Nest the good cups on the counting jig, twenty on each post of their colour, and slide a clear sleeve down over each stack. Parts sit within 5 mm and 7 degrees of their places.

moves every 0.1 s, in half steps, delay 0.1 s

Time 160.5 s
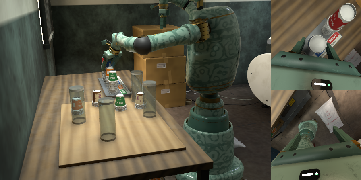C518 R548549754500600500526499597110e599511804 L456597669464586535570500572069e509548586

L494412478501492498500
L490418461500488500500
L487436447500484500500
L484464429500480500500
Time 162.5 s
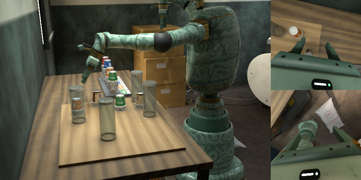C518 R548549754500600500526500597110e599511804 L434594575451587489478500597069e528544557

L482526406500470500500
L486526423499476502500
L490524444499484502500
L494518472499490502500
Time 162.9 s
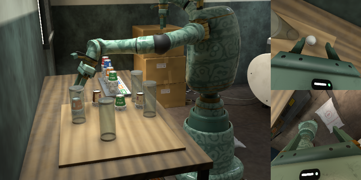C518 R548549754500600501526499597110e599511804 L430600556455587480459500591069e526547560

L499512493
L500506500
hold
hold
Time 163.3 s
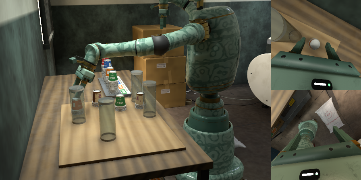C518 R548549754500600500526500597110e599511804 L429602554455586478456500590069e526547560

hold
L498518504e496500505
L498542504e490508509
L499574502
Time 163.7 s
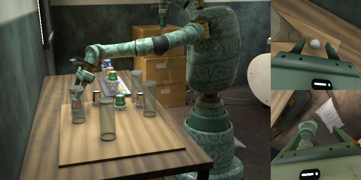C518 R548549754500600501526499597110e599511804 L429606554455586478456500590069e525548561

L503594499
L502572501500502500500
L500536500
L502512501
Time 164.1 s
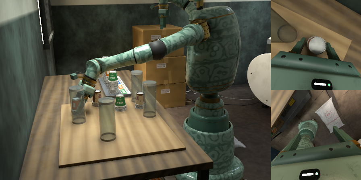C518 R548549754500600501526499597110e599511804 L428621554455587479457500590069e523554564

hold
hold
L500498500500500500484
hold
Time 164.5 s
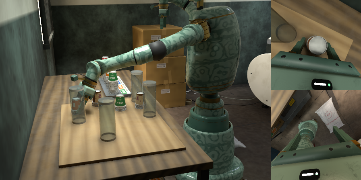C518 R548549754500600501526499597110e599511804 L429622554455587478457500590069e523554564

hold
hold
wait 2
L502474505
L505446515500504500500
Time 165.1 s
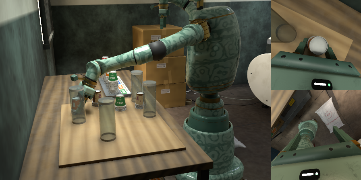C518 R548549754500600501526499597110e599511804 L429621554455587478457500590056e523554564

L512426535500512500500
L517420559500520500500
L524426579500526500500
L528436591501528498500
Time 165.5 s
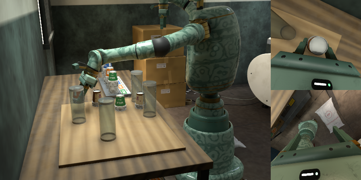C518 R548549754500600501526499597110e599511804 L432606564452586483467500594056e528547558

L532446597501532498500e515476484
L533450604500534500500
L536458608501534498500
L535462609501534498500
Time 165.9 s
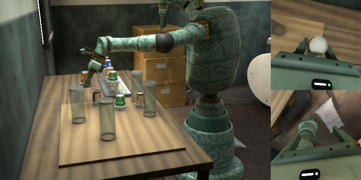C518 R548549754500600501526499597110e598511804 L439595585450586494490501599056e531544555

L535466609503536499500
L537466610503536499500
L537466610501536498500
L537468610500536500500
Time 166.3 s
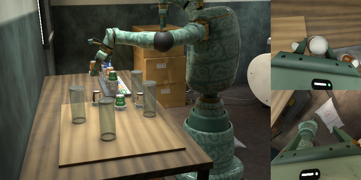C518 R548549754500600501526499597110e598511804 L447587608450586507516500599056e528542557

L538470613500536500500e476488523
L539472611501536498500e471486529
L539476606501536498500e469490533
L535484599501534498500
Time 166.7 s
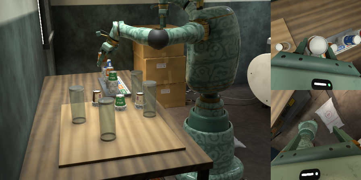C518 R548549754500600501526499597110e599511804 L455581631454587520541501591056e522540563

L529498579503526499500
L519510553502518501500
L511514526
L505512509
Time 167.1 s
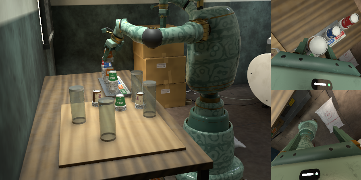C518 R548549754500600501526499597110e599511804 L460581646458587528556500583056e518541568

hold
hold
hold
L503514499
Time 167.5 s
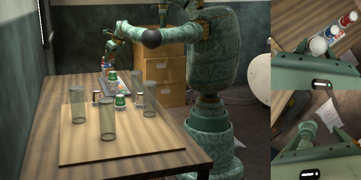C518 R548549754500600501526499597110e599511804 L461583646459587528556500583056e518541568

L506532500
L506558502
L502578501
L501572498
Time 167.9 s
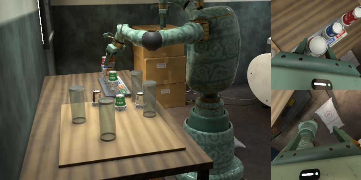C518 R548549754500600500526500597110e599511804 L461592647459587528556500583056e519547568

L503550499
L503528499
L502512501500500500513
L500504500
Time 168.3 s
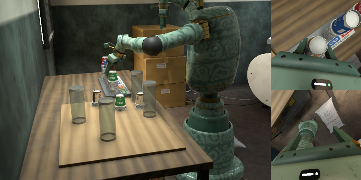C518 R548549754500600500526500597110e599511804 L461602646459586528556500583056e519550568

hold
hold
hold
hold
L501472498
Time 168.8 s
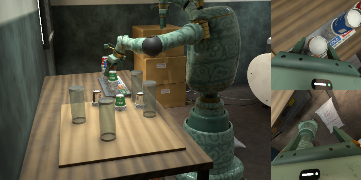C518 R548549754500600500526499597110e599511804 L461602646459587528556500583069e519550568

L502442496
L505416489500496500500
L506404481501494498500
L508412464499490497500
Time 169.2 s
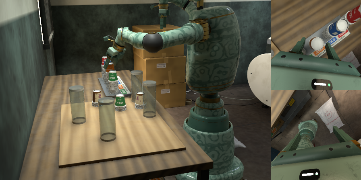C518 R548549754500600500526500597110e599511804 L462586644458587527554500584069e520543566

L511434446500484496500e521464474
L515466426498478495500e535474462
L519494411499474493500
L522516399499470493500
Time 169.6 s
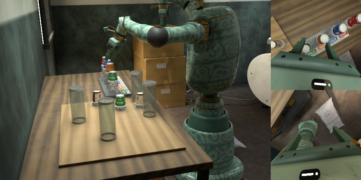C518 R548549754500600500526500597110e599511804 L465578629457588520541499591069e527538558

L523530391499468493500
L524534389499466493500
L524534389499466493500
L525534389499466493500
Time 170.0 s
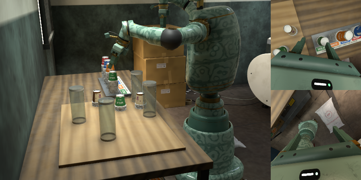C518 R548549754500600500526500597110e599511804 L470585606458590509517498598069e541540548

L525534389499468493500
L525534389497468492500
L525536391497468492500
L526536394499468493500
